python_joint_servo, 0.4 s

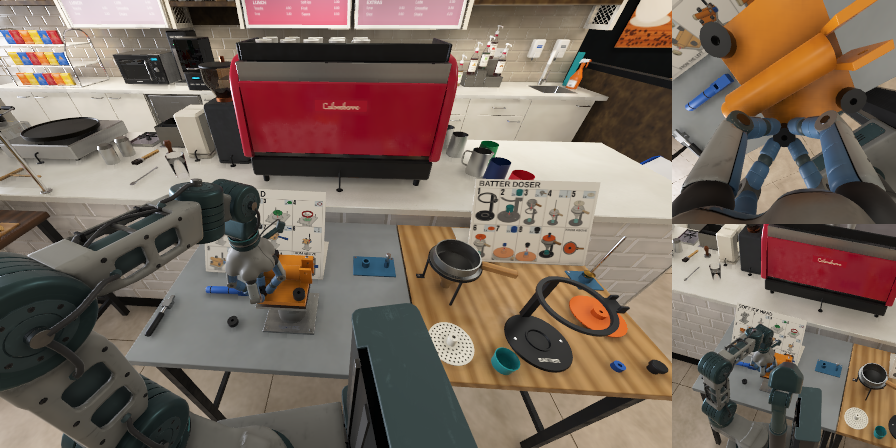R joints 23 97 -3 111 0 72 147, 60 -330 198, 0 0 -100, -5 100 0, 21, tips 0 -19 156, 20 0 157, 0 20 157, -20 0 157. Torso joints 561. Base. Head -98 39. Camera -71 78 723, -10 -77 -64, -99 13 0
arm.servo_j([0.405, 1.687, -0.052, 1.945, 0.003, 1.249, 2.569])
arm.gripper.move(0.021)
arm.move_thumb(0.000, -0.019, 0.156)
arm.move_index(0.020, 0.000, 0.157)
arm.move_middle(0.000, 0.020, 0.157)
arm.move_ring(-0.020, 0.000, 0.157)
torso.move(0.561)
base.move(0.000, 0.000, 0.000)
head.move(-1.704, 0.689)

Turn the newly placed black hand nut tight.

arm.servo_j([0.412, 1.681, -0.058, 1.947, 0.003, 1.253, 2.751])
arm.gripper.move(0.006)
arm.move_thumb(0.000, 0.007, 0.140)
arm.move_index(-0.018, 0.000, 0.128)
arm.move_middle(0.000, -0.018, 0.128)
arm.move_ring(0.018, 0.000, 0.128)
